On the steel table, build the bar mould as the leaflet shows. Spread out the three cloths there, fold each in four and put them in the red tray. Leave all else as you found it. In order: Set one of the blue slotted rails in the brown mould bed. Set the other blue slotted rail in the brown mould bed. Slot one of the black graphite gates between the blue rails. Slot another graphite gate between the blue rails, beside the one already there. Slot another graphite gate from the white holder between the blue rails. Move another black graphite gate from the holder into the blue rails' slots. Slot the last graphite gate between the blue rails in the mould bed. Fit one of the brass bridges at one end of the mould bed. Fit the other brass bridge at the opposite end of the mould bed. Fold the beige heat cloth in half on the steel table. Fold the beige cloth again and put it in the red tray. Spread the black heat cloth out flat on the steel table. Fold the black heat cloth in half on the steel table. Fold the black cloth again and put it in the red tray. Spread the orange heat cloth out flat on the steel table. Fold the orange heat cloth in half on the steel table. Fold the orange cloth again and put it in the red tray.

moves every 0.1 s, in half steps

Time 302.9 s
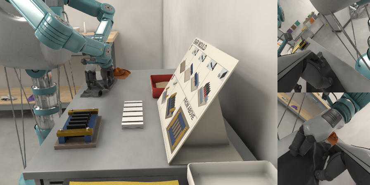C519 R454587533500600500516500599026t515518624i515575625m507543574e428512447 L433587537500600500516500599026t515482624i515425625m506456574e445505623

L501506502t499499500i499499501
hold
Rt500505500i500495500 Lt500496500i500503500
Li500506500
R499506498i500495500 Lt500496500
Rt500505500i500495500 Lt500496500
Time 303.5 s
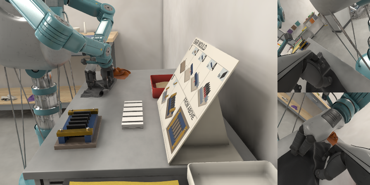C519 R454587533500600500516500599022t515520624i515572625m507543574e428512447 L433587537500600499516501599021t515479624i515428626m506457574e445505624

Ri500495500 Li500506500
Rt500504500i500494500 Lt500497501i500506500
Rt500505500i500494500 Lt500497501i500506500
Rt500505500i500494500 Lt500496500i501507500
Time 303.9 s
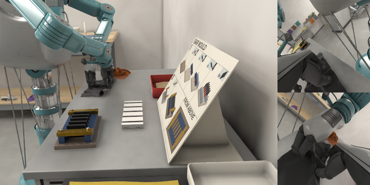C519 R454587533500600500516500599016t515524625i515566626m507543574e428512447 L433587537500600499516501599016t515475625i515433626m506457574e445505624

R499508498t500505500i501494500 Lt500494500i501507500
Rt500505500i501493500 Lt500494500i501507500
Rt500505500i501493500 Lt500495500i501507500
Rt500505500i501493500 L501506502t500494500i501507500
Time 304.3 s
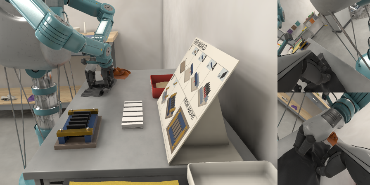C519 R454587533500600500516500599007t515529625i516560626m507543574e428512447 L433587537500600499516501599006t515469625i516440626m506456574e445505624

R499506498t500506500i501493500 Lt500494499i501508499
Rt500506500i501492499 Lt500494500i501509499
Rt500507499i501491498 Lt500493499i500504499
Rt500507500i501492498
